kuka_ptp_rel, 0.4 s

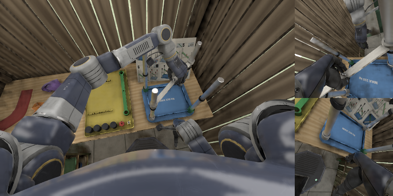R joints -14 -44 -11 133 -20 -81 36, 167 -170 926, -40 2 -92, 88 -26 -39, 96, tips 15 -12 123, 21 106 124, 4 106 125, -13 107 122, -28 104 102. L joints -13 73 -71 50 100 -81 -80, 420 -185 1070, 7 -6 -100, 72 69 1, 19, tips 15 -28 124, 21 -63 126, 4 -62 125, -12 -60 121, -28 -58 109. Torso joints 726. Base. Head -6 64. Camera 94 -8 1566, 43 -5 -90, -11 -99 0

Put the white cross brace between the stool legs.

R: PTP_REL {A1 0.00, A2 0.00, A3 -0.05, A4 0.16, A5 -0.04, A6 -0.16, A7 -0.02}
L: PTP_REL {A1 -0.13, A2 -1.99, A3 -1.83, A4 -1.20, A5 0.14, A6 2.35, A7 -2.16}
L: GRIP(4.3)
SET_torso({t1 -0.9})
